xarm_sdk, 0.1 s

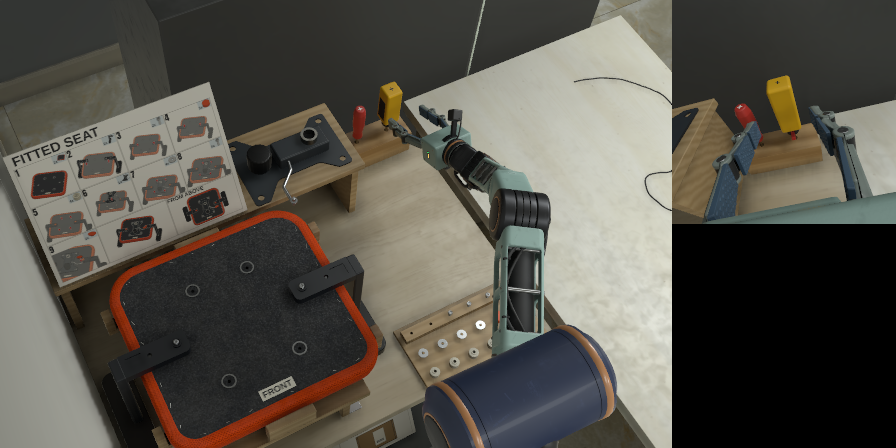R 818 -300 211, 92 3 -39, 3 -100 0, 72. Base. Camera -265 526 1865, 46 -27 -84, -47 -88 3
arm.set_servo_cartesian([818.4, -300.4, 210.8, 179.9, -67.2, 1.8])
arm.set_gripper_position(445)
base.move(0.0, 0.0, 0.0)

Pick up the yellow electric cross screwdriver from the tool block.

arm.set_servo_cartesian([830.2, -300.1, 205.6, 178.6, -68.2, 1.7])
base.move(0.1, -0.2, 0.0)
